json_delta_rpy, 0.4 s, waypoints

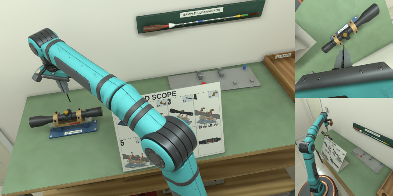R 628 475 1082, 0 0 -100, 42 91 -1, 4. Base. Camera -147 204 1757, 70 -6 -72, -15 -99 -7

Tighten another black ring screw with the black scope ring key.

{"arm": {"position": {"x": -0.1, "y": 21.8, "z": -1.7}, "rotation": {"roll": 0.5, "pitch": 0.1, "yaw": 61.2}, "grip": 0.04}, "base": {"forward": 0.0, "left": -0.3, "turn_left": 0.0}}
